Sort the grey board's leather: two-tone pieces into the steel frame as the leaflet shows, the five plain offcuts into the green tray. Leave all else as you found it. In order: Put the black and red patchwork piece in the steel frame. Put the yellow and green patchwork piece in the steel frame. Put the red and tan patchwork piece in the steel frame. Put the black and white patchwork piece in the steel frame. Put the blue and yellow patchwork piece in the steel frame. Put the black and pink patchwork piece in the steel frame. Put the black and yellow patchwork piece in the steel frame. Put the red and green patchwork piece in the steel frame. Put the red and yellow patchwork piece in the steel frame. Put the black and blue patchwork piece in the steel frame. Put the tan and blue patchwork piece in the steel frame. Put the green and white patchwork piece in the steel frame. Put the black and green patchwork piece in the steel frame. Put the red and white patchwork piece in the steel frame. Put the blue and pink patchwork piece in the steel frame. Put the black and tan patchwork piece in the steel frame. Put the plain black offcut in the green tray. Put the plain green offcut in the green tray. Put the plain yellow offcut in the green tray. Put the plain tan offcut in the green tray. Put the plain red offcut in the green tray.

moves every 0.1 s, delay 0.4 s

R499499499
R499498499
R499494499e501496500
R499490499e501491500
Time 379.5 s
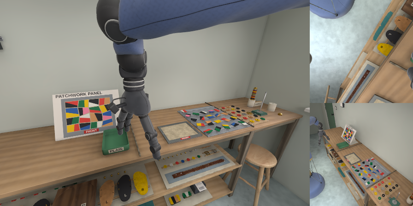C521 R485567336500600500430500571152t500408677i515590678m485590678e582468284 E545521

R499485500e501486501
R500482500e501483501
R500477499e501480500
R499474499e501478498
R499475499e500479499
R499478499e501480500
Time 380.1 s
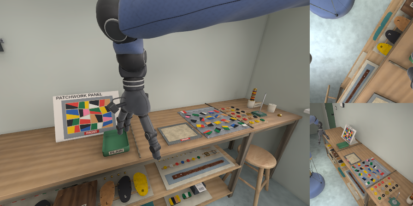C521 R485567336500600500430500571152t500408677i515590678m485590678e582468284 E545521

R499480499e501481501
R499479499e501480500
R499478499e501480500
R500477499e501480500
R500479499e501481501
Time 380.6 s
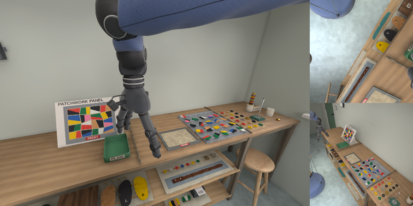C521 R485566336500600500430500571152t500408677i515590678m485590678e581467284 E545521

R499479500e501480500
R499480500e501481501
R499480499e501481501
R499479499e501480500
R499479499e501481500
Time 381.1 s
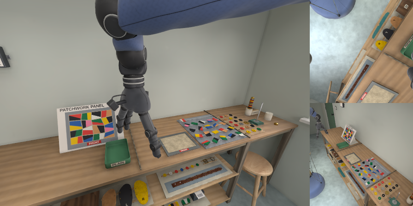C521 R485565336500600500430500571152t500408677i515590678m485590678e581467284 E545521

R499481499e502482501
R499479499e501480500
R499478499e501480500
R499478499e502481500
R499480499e502482501
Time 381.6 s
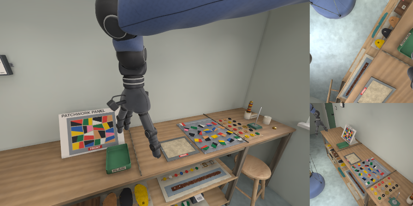C521 R485566336500600500430500571152t500408677i515590678m485590678e581467284 E545521

R500480499e501481501
R499479499e501480500
R499480499e501481500
R499480499e501481500
R499481499e502482501
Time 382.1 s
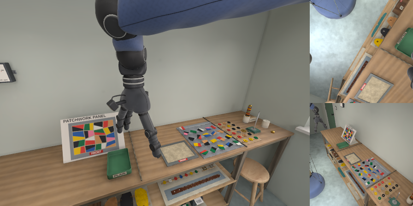C521 R485566336500600500430500571152t500408677i515590678m485590678e581467284 E545521

R499485499e502484503
R499490499e502489503
hold
hold
R499498499
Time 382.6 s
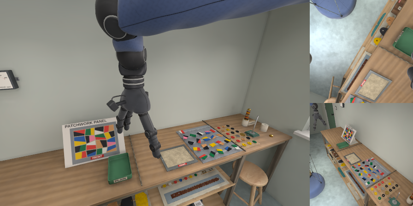C521 R485566336500600500430500571152t500408677i515590678m485590678e581467284 E545521

hold
hold
hold
B501499503
B504498510
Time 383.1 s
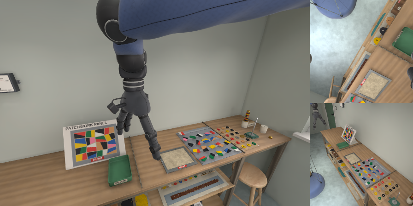C521 R485567336500600500430500571152t500408677i515590678m485590678e581468284 E545521

R500499499 B508496518
B512495527
B516493536
B520491544
B523490552
B526489558
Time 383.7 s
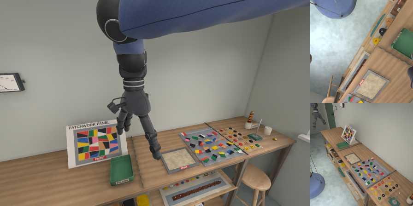C521 R485567336500600500430500571152t500408677i515590678m485590678e582468285 E545521

B529488564
B531488569
B533487574
B535486577
B536485579
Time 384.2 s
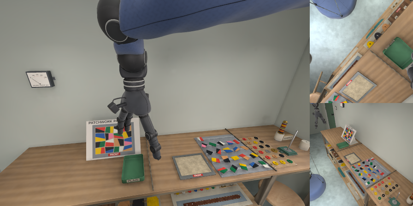C521 R485567336500600500430500571152t500408677i515590678m485590678e582468285 E545521

B536485581
B536486581
B537486580
B536486579
B534486577
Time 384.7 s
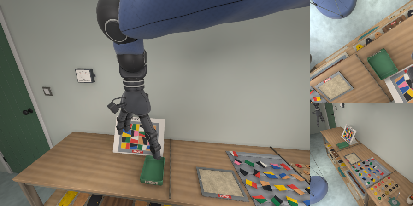C521 R485567336500600500430500571152t500408677i515590678m485590678e581468284 E545521

B533486573
B531487568
B528489563
B526490558
B523490550
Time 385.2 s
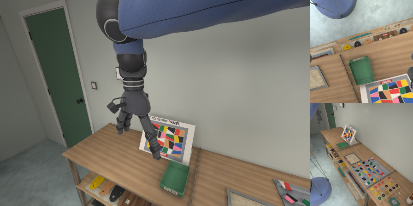C521 R485567336500600500430500571152t500408677i515590678m485590678e581468287 E545521

B519491542
B515493535
B512495526
B508497517
B503499509
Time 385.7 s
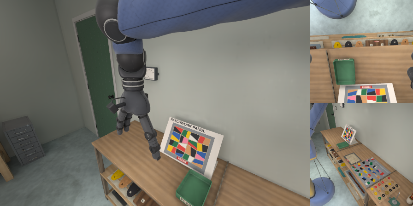C521 R485567336500600500430500571152t500408677i515590678m485590678e581468284 E545521

hold
hold
hold
hold
hold
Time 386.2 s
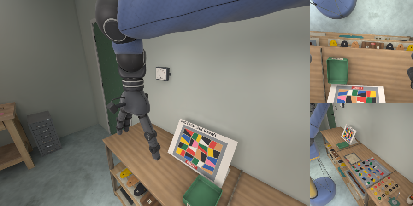C521 R485567336500600500430500571152t500408677i515590678m485590678e581468284 E545521

hold
hold
hold
E489505
E464517
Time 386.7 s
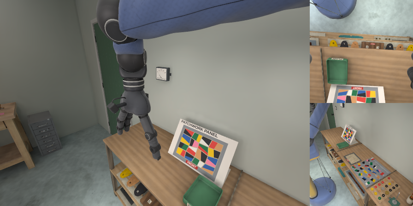C521 R485567336500600500430500571152t500408677i515590678m485590678e582468284 E545521

E430533
E398547
E377557
E371560
E381556
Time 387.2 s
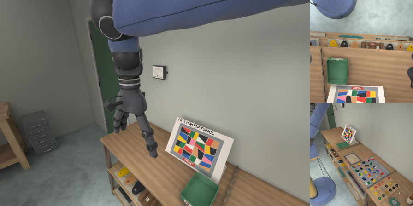C523 R480567335500600500426500568152t500408677i515590678m485590678e579467288 E542523

E406544
E441528
hold
hold
hold
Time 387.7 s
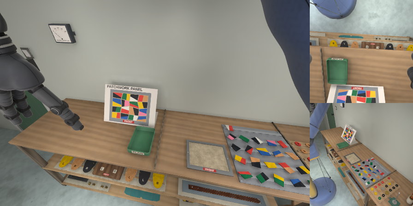C539 R420560306500600500401500513152t500408677i515590678m485590678e528460324 E507539

hold
hold
hold
R506502502t500503500i500497500m500497500e510495500
R513506507499500500500t500512500i500489500m500489500e521488499
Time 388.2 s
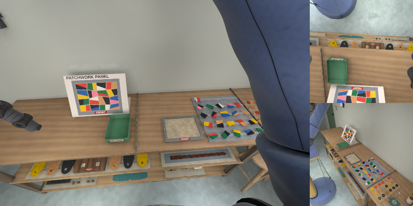C545 R406558289500600500400500492152t500408677i515590678m485590678e507458329 E495545

R526510515497500500500i500488500m500488500e536486502
R537515522496501501500t500510499i500489499m500489499e545497517
R547520529495502501500t500508499i500490499m500490499e552513533
R552523533495502501500t500507500i500489500m500489500e555521537
R553524534496502500500t500506500i500488500m500488500e557523533
R552524532496503499500t500506500i500487500m500487500e556522528
R552524530497503499500t500507500i500488500m500488500e555521523
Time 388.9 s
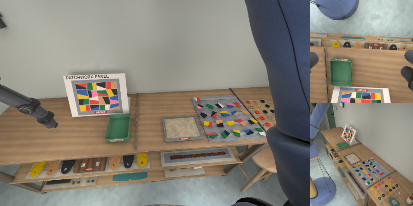C545 R416563296500600497400500493135t500420677i515578678m485578678e521454331 E495545

R552524531498504499500t500508500i500488500m500488500e556520519
R552524532499504499500t500508500i500488500m500488500e556520514
R553523532499505499500t500509500i500488500m500488500e556520510
R553523531499505499500t500509500i500488500m500488500e556520507
R552522531500505499500t500510500i500488500m500488500e555519503
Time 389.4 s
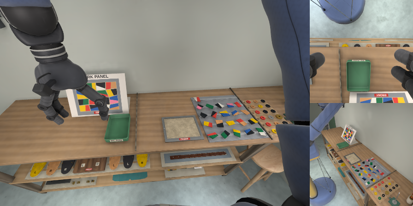C545 R445576313498599488400498498107t500431677i515560678m485560678e552466348 E495545

R553523530501505499500t500510500i500488500m500488500e554519500
R553522530501506499500t500510500i500488500m500488500e554519496
R554521529501506498500t500512500i500488500m500488500e553519494
R554521530501506498500t500512500i500488500m500488500e552519491
R554521529502506499500t500512500i500488500m500488500e550519488
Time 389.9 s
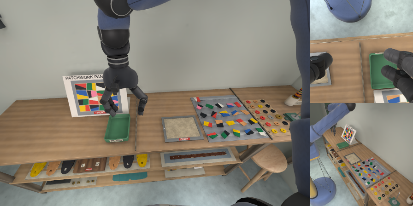C545 R474590331497599485400498507077t500443677i515543678m485543678e583477353 E495545

R555522528502506499500t500512500i500495500m500495500e550521486
R555522527502506498500t500512500i500495500m500495500e548521485
R555521527502506498500t500513500i500497500m500497500e545521483
R555521527502506498500t500502500i500499500m500499500e544522482
R556522527503506498500t500506498i500493498m500493498e543522480
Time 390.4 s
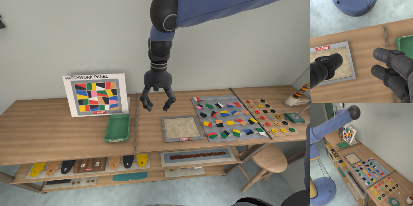C545 R505603348496599486402499518043t500460677i515526678m485526678e613488349 E495545

R556524525503506498500t500504500i500499500m500499500e540522479
R555524525502506498500t500509498i500495499m500495499e536522480
R555525525502505498500t500516495i500490497m500490497e533523480
R554525525503505498500t500501501i500502501m500502501e531523480
R555527524503506498500t500497502i500504501m500504501e529523480
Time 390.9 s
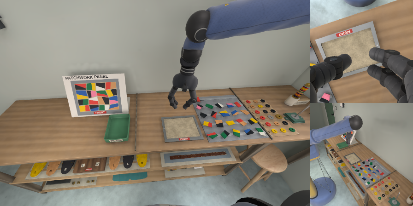C545 R536616363496599489404499529026t500473677i515521678m485521678e638500339 E495545

R555528523503506498500e526522481
R555529523503505498500e523522482
R553529523504505498500e520521483
R553531524504506498500e518522485
R552531524504506498500e516524487
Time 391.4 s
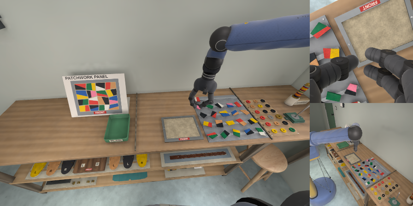C545 R567631376496600491408500539013t500482676i515517677m485517677e656513327 E495545

R546527522504505498500e515525488
R540524518504504498500e512522490
R528516513504503498500e507514494
R515508508e503508498
R505502504e501502499
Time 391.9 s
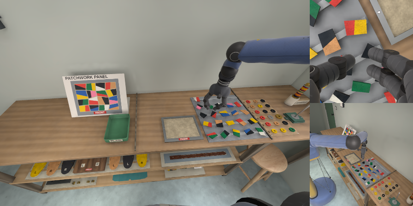C545 R596649389498600496412500548019t500479677i515520678m485520678e667524318 E495545

Re500501500
R499498500
hold
hold
hold
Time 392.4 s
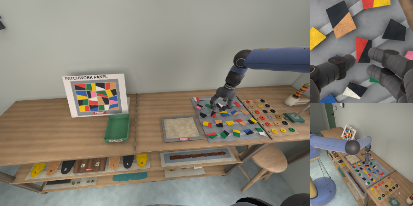C545 R610659395499600499415500552019t500479677i515520678m485520678e670530315 E495545

R498497499
hold
R498497499
hold
hold
hold
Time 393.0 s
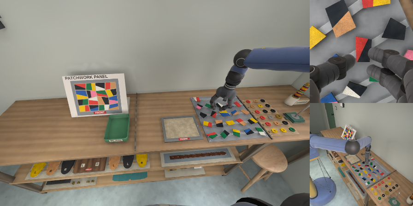C545 R610658395500600500415500552019t500479677i515520678m485520678e670530315 E495545

R499499499
R499502499
R499504499
R499504500
R498503500
R498503500
R498504500
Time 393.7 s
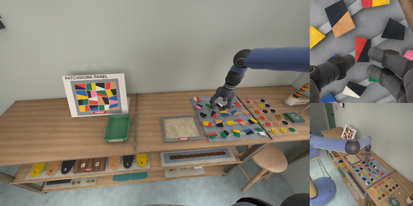C545 R610658395500600500415500552019t500479677i515520678m485520678e670530315 E495545

R498504500
R499504500
R499504499
R498504499e501510501
R498503500e501510501
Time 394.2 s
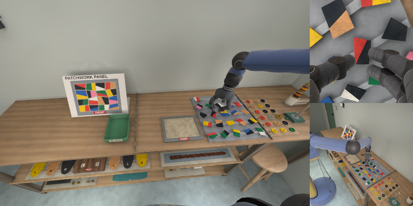C545 R609662396500600500415500552019t500479677i515520678m485520678e670532317 E495545

R499503500e501510501
R498504499e501510501
R498504500
R499504500
R498503500
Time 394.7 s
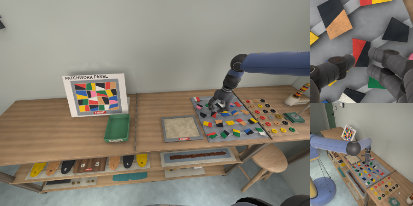C545 R609665396500600500415500552019t500479677i515520678m485520678e669534317 E495545

R498504499
R498504499
R499504500
R499504500
R499504499
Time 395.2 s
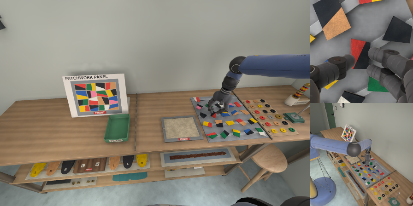C545 R609668396500600500415500552019t500479677i515520678m485520678e669538318 E495545

R499504499
R499502499
R499500499
R499500499
R499500499
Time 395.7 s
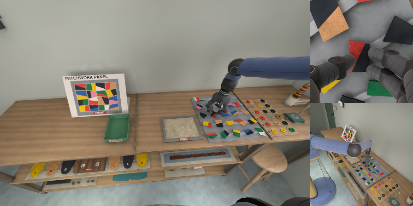C545 R608672397500600500415500552019t500479677i515520678m485520678e669539319 E495545

R499500499
R499500499
R499500499
R499498499
Rt500499500
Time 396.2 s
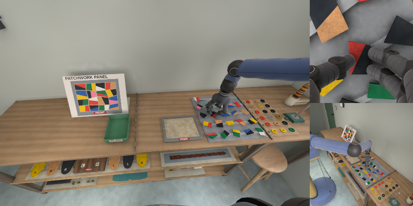C545 R608673397500600500415500552019t500479677i515520678m485520678e669540319 E495545

hold
hold
hold
hold
Rt500504500i500495500m500495500
